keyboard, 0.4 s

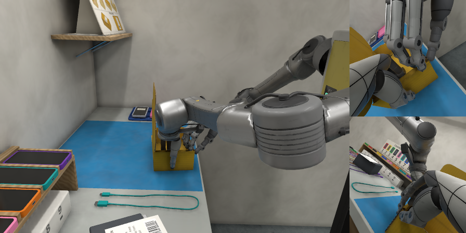R 77 383 751, -50 80 -31, -68 -59 -42, 21, tips 15 32 134, 24 69 135, 6 69 135, -11 70 131. L 6 438 742, 0 100 -5, 6 -5 -100, 4, tips 17 -39 134, 24 -59 135, 6 -59 135, -11 -58 131. Base. Camera 1316, 1 34 94, 100 -3 0

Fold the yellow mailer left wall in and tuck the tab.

R> f8 x2 L> f1 s1 x4
